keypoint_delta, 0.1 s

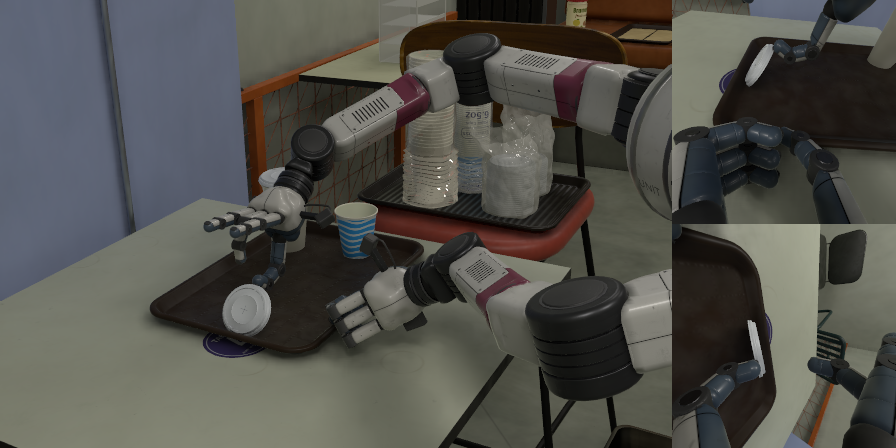R -148 555 1173, -42 57 -71, -29 -82 -49, 48, tips 0 -34 130, 23 103 129, 0 32 131, -23 103 129. L -13 616 1143, -74 52 42, 49 0 87, 0, tips 0 0 145, 23 -11 108, 0 -11 108, -23 -11 108. Camera 648, -1 38 93, 100 3 0

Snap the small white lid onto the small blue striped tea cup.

R502508504494491490496478494t500499501r500499500 L499506501503502504499502496t500509504i500500500m500499501r500500500
